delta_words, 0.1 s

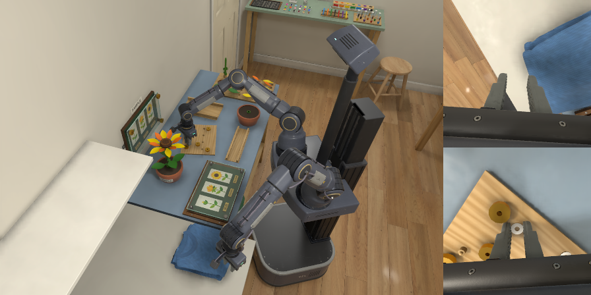R -159 1315 1303, 0 100 0, -68 0 73, 16. L 58 1204 541, -1 100 0, -68 0 73, 28. Base. Camera 1335, 2 72 69, 100 -2 0

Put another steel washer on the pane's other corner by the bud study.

R up 10 tipaway 0 close 6 L right 0 tipaway 0 B500500500
